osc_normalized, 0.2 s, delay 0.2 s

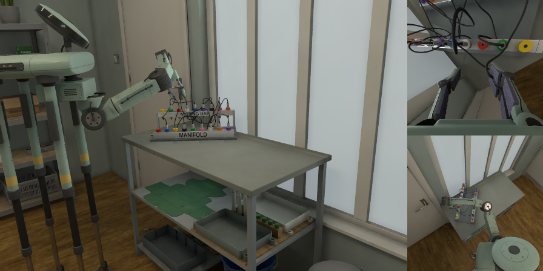R 610 433 1005, 32 -9 -94, -94 7 -33, 60. Base. Camera 688 -1544 1313, 3 96 -27, 100 -4 -4

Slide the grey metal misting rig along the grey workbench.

[-0.061, 0.009, 0.113, -0.009, -0.024, 0.002, -0.01, 0.000, 0.000, 0.000]
